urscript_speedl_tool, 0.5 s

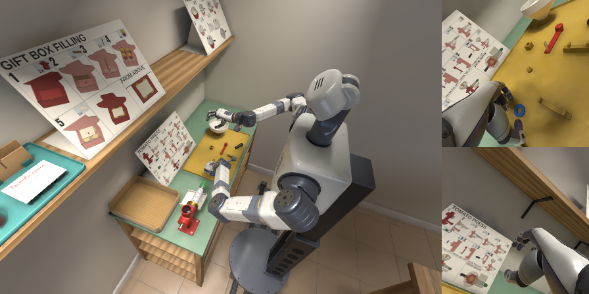R -1 754 927, -57 79 22, -72 -61 33, 51, tips 15 14 124, 23 80 125, 6 80 125, -10 40 66, -21 39 60. L 14 1073 800, 0 100 0, 63 0 -78, 28, tips 16 -18 107, 16 -77 109, 6 -44 74, -10 -40 66, -21 -39 59. Base. Camera 1891, 5 72 70, 100 -6 0

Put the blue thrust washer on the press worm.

speedl(in_tool([0.000, 0.000, 0.000, 0.00, 0.00, 0.00]), a=5) # right
rq_move(121) # right
set_thumb([0.000, 0.000, 0.000]) # right
set_index([0.000, 0.000, 0.000]) # right
set_middle([0.000, 0.000, 0.000]) # right
set_ring([0.000, 0.000, 0.000]) # right
set_little([0.000, 0.000, 0.000]) # right
speedl(in_tool([0.000, 0.000, 0.016, 0.00, 0.00, 0.00]), a=5) # left
rq_move(185) # left
set_thumb([0.000, 0.001, -0.001]) # left
set_index([0.000, -0.001, 0.000]) # left
set_middle([-0.001, 0.001, 0.001]) # left
set_ring([0.000, 0.000, 0.000]) # left
set_little([-0.001, 0.000, 0.002]) # left
set_base([0.000, 0.000, 0.000])
